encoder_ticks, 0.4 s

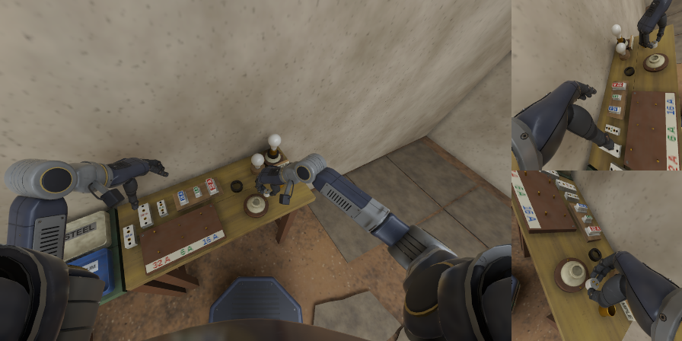R joints 45 40 -88 89 53 -56 -24, 456 -42 89, 0 0 -100, 47 88 0, 19, tips 15 29 124, 24 63 125, 6 63 125, -9 40 59, -21 40 54. L joints 96 41 -74 122 60 -88 -16, 379 299 245, 0 0 -100, -91 42 0, 96, tips 15 12 123, 21 -106 124, 4 -106 125, -13 -107 122, -28 -104 102. Torso joints 688. Base. Head 0 55. Camera 104 0 738, 56 0 -83, 0 -100 0
2564,2500,1050,3063,2656,1409,1778,19,15,29,124,24,63,125,6,63,125,-9,40,59,-21,40,54,3142,2509,1206,3434,2733,1044,1861,96,15,12,123,21,-106,124,4,-106,125,-13,-107,122,-28,-104,102,688,0,0,2048,2048,2679

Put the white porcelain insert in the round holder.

2476,2519,1057,3030,2735,1406,1673,4,16,41,120,23,56,123,6,58,123,-10,42,56,-21,41,52,3141,2509,1206,3434,2733,1044,1861,96,15,12,123,21,-106,124,4,-106,125,-13,-107,122,-28,-104,102,688,0,0,2048,2049,2679
